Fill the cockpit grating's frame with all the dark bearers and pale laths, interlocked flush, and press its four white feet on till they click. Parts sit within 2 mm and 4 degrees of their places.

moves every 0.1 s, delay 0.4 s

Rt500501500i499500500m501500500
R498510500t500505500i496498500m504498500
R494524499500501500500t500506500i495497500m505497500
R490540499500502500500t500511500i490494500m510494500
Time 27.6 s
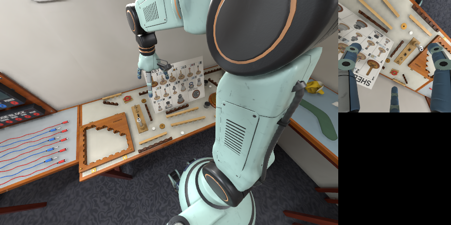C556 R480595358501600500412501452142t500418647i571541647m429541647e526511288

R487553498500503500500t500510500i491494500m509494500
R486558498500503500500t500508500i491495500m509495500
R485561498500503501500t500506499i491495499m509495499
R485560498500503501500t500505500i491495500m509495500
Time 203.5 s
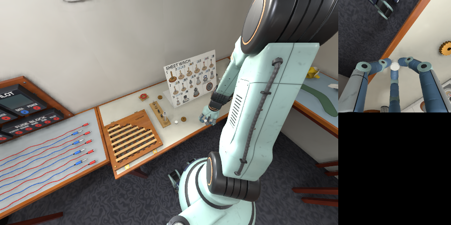C556 R560657339500600501444499583018t500483646i515508646m486508647e546516304

R473481508
R459475512
R449475515
R443478517499500501500
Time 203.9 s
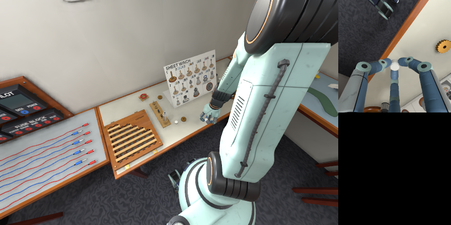C556 R559656339500600500444500583018t500483646i515508646m486508647e545515302

R440482517
R441485517
R440487517499501501500
R439489515
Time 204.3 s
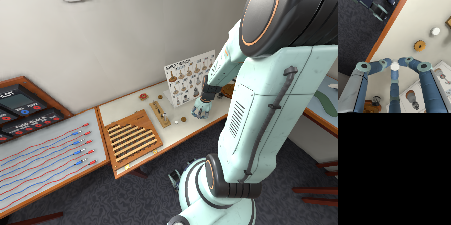C556 R540646345501600500444500583018t500483646i515508646m486508647e537512295

R438491514
R437493510
R437496504500501502500
R437500497
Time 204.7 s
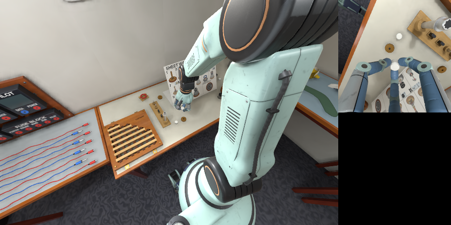C556 R515639353501600499445501583018t500483646i515508646m486508647e530514297

R438504491499501501500
R438506487
R438508484500501501500
R440509483500501501500
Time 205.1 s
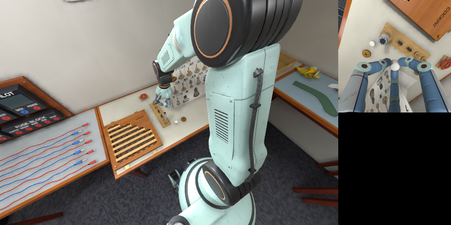C556 R488636356500600499445501584018t500483646i515508646m486508647e520518300

R440509482
R440510482499501501500
R441510482500502501500
R441511482
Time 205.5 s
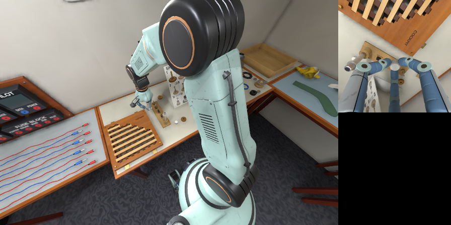C556 R461639351500600499447501585018t500483646i515508646m486508647e507525302

R440512481500501501500
R440514481
R441517482499501502500
R443522483498501501500
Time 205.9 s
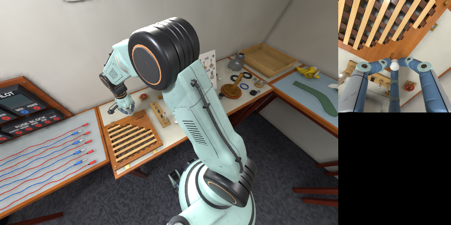C556 R434642343500600499449501586018t500483646i515508646m486508647e492534302

R450526485498501500500
R466525490500500501500
R484520495502500502500
R496511499
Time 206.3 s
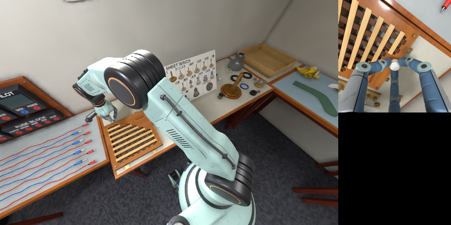C556 R409649336500600498450501587018t500483646i515508646m486508647e476551301

hold
hold
hold
R500503501
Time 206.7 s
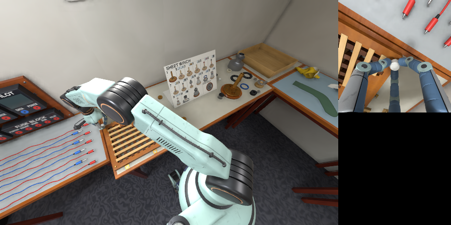C556 R396658332499600499450501587018t500483646i515508646m486508647e469562300

R500505502
R500506502i495497498m505496498
R500505501
R500505500
